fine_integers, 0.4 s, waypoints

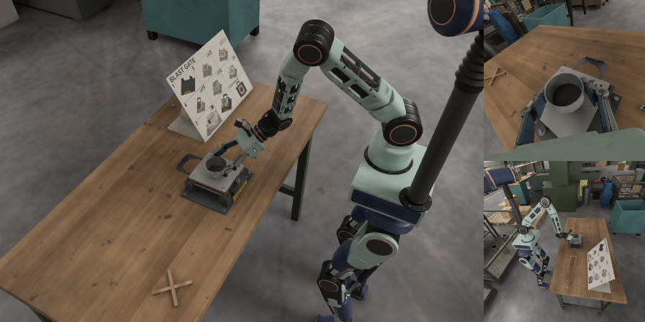R 555 194 100, 57 58 -57, 71 -70 0, 78. Base. Camera 6 1011 1140, 33 -61 -72, -88 -47 -1
55528,19407,9993,-23153,-9660,-12010,7819,0,0,0

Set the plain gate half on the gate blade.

55490,19387,9116,-23163,-9654,-12020,6867,-1,26,1
